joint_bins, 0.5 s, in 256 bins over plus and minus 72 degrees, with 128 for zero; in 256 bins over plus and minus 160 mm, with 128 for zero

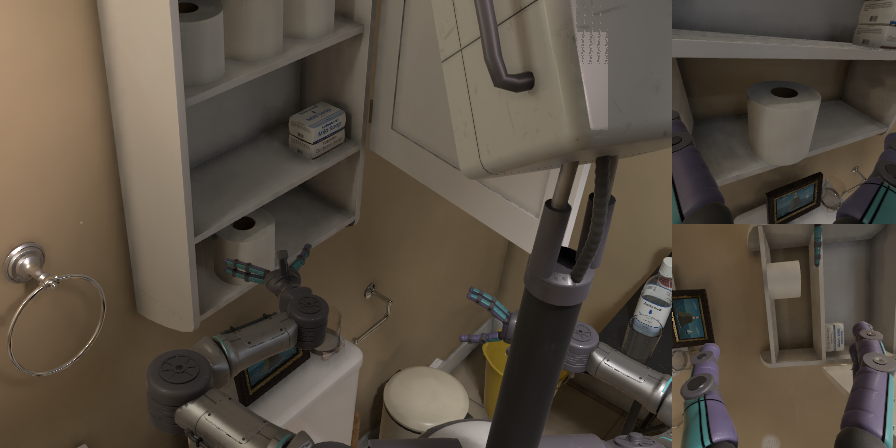R joints 56 55 115 105 -20 -20 -88, 401 -74 50, 42 91 0, 0 0 100, 83, tips 0 -50 96, 8 49 97, -8 49 97. L joints 92 56 85 114 -1 77 3, 477 256 125, 94 34 0, 34 -94 0, 83, tips 0 68 83, 8 -68 85, -8 -69 84. Torso joints 556. Camera -551 258 937, 80 -9 -59, -7 -100 5

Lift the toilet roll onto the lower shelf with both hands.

128 128 128 128 128 128 128 255 128 128 128 128 128 128 128 128 128 125 127 126 123 124 125 132 255 128 124 131 128 124 124 128 136 134 128
